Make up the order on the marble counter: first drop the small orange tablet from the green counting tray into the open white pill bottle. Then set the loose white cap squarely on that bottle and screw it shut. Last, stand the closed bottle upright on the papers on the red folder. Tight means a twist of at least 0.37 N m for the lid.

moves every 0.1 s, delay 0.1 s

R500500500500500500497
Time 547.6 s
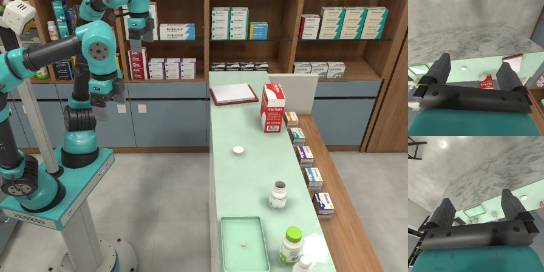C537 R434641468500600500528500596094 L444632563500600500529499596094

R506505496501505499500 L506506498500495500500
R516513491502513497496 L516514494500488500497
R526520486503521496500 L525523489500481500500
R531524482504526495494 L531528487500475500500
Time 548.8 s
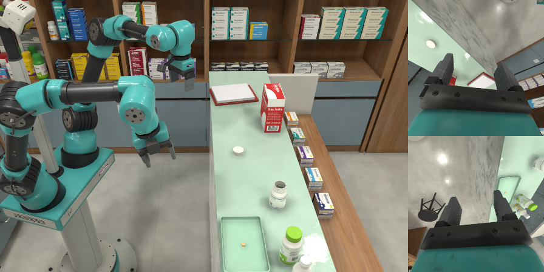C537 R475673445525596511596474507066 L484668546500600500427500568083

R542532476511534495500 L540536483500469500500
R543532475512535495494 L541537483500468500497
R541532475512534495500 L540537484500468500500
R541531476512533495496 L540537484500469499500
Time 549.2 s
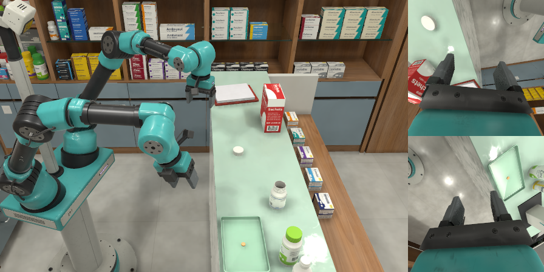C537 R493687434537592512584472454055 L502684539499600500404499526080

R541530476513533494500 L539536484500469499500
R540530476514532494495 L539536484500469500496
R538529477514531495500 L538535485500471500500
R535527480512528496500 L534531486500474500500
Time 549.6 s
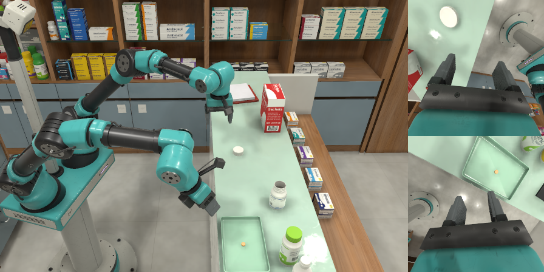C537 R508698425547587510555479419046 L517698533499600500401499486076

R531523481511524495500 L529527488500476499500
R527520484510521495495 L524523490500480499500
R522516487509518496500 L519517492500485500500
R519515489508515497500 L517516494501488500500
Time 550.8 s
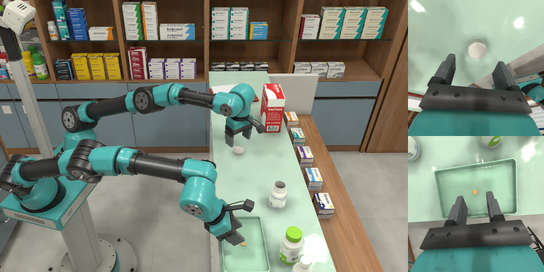C537 R527712414559581504507500400041 L534714526500600500419500441076

R500500500500500500496
R504504501500500499500
R511509503500500498494
R514514504
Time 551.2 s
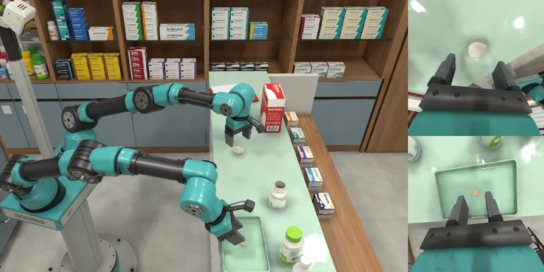C537 R529714414560580504507500400034 L534714526500600500419500442076

R514515504500500498496
R512515503
R508514502
R505511500
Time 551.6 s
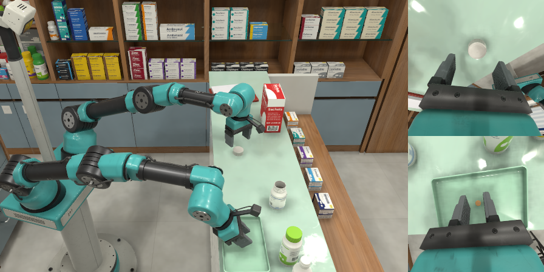C537 R534721416561579504507500400030 L534714526500600500419500442076

R503509499
R501506500
hold
hold
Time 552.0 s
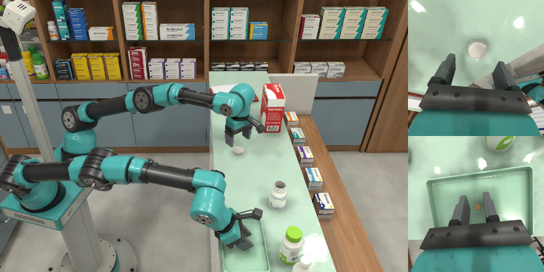C537 R535723416561579504507500400030 L534714526500600500419500442076

R500500500500500500480
hold
hold
hold
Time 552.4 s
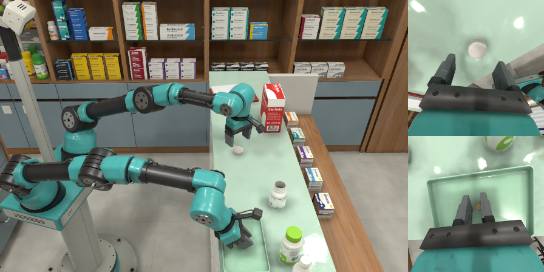C537 R535723416561579504507500400013 L534714526500600500419500442076

hold
hold
R500500500500500500497
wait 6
R500492500500500497500
R501482502501500494500
R505471509501500491500
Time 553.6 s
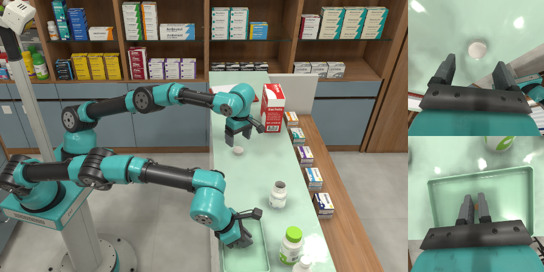C537 R535721416563577504507500400012 L534714526500600500419500442076

R512468518501499488500
R520466525500499485500
R525470529501499485500
R526475530501499486500
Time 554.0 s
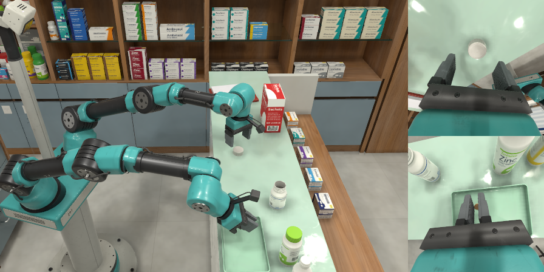C537 R541707424577564505508499400012 L534714526500600500419500442076

R524480527501500487500
R521483524501500489500
R518485520501500491500
R515488517501500493500
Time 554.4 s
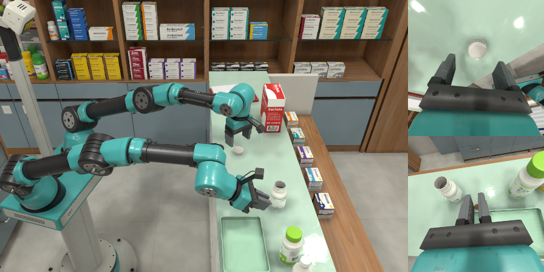C537 R551698435587549507508500400012 L534714526500600500419500442076

R511491513501500494500
R507495507500500496500
R504497504
R502498502500500499500
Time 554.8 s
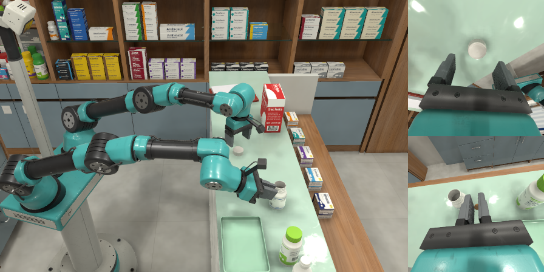C537 R555695440590543507508500400012 L534714526500600500419500442076

hold
hold
hold
R504500506500500499500
R508499513500500497500
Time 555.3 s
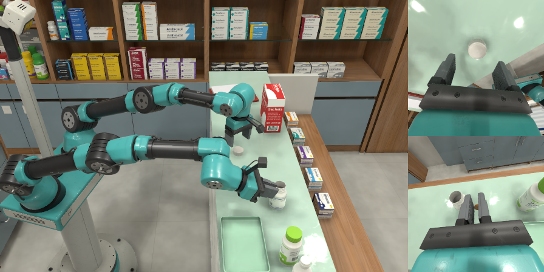C537 R556695441590542507508500400012 L534714526500600500419500442076

R512499520500501496500
R513499521500501496500
R512500521500500497500
R510500519501500497500
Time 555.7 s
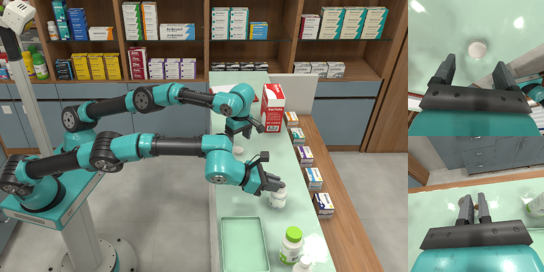C537 R561695449592537506507500400012 L534714526500600500419500442076

R508502515501501497500
R507506511500501498500
R505506508
R503506506500500500540
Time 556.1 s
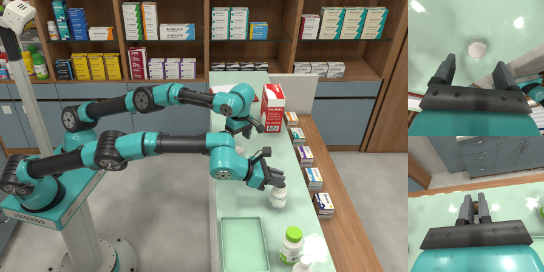C537 R564696455594534506506500400012 L534714526500600500419500442076

R501503503500500500540
R501500501500500500540
R500499500500500500540
R500500500500500500540
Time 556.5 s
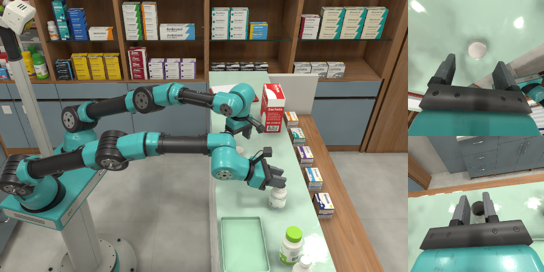C537 R565697456594534506506500400037 L534714526500600500419500442076

R500500499500500500540
R500501500500500500532
hold
hold
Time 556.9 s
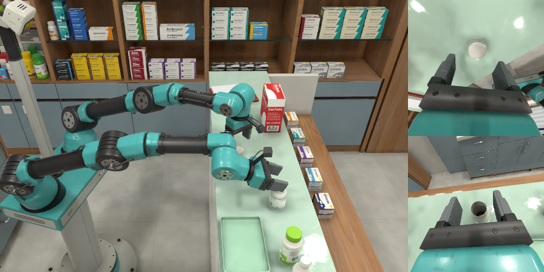C537 R565697456594534506506500400068 L534714526500600500419500442076

hold
hold
hold
R501504501500498498500 L500503499500501500497
R501508501500497497504 L500506499
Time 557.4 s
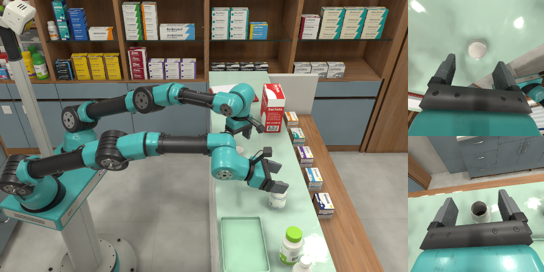C537 R565697456594534506507500400082 L534714526500600500419500442076

R500514501501497495500 L500509498500500500495
R500517502501498494503 L500511498500500500495
R500520500501499494500 L500511498
R499521499501499494495 L500510499
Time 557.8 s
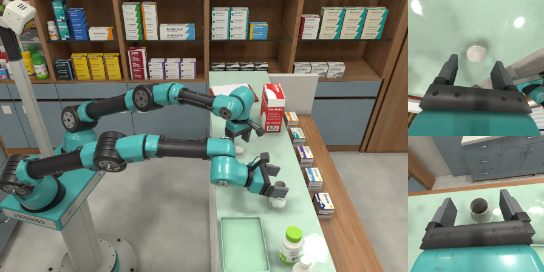C537 R565702457596527510510500401087 L534718525500600500418500442068

R499519498500500494500 L500509499
R500517499500500495492 L501509499500500500496
R500514499501500497500 L501508499
R501511499501501497497 L500508499
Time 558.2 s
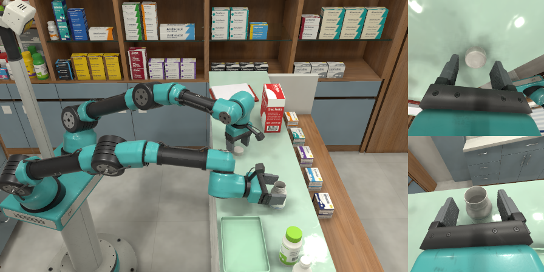C537 R565711456598518510510500401079 L534722524500600500418500442064

R501509500500501497500 L500507500
R501507499500501498500 L501506500500501500497
R501505499500500498500 L501505499
R501504500500500498500 L501504500
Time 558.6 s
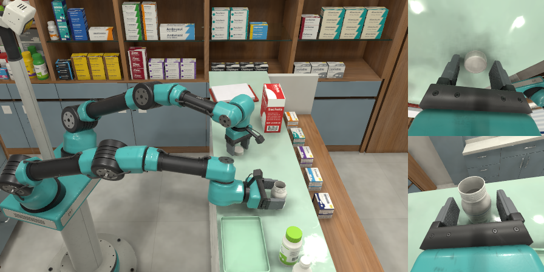C537 R565715456599514509509500400076 L534725524500600500418500443061

R501503499 L500503500
R501501500500500499497 L500503500
R500501500
hold
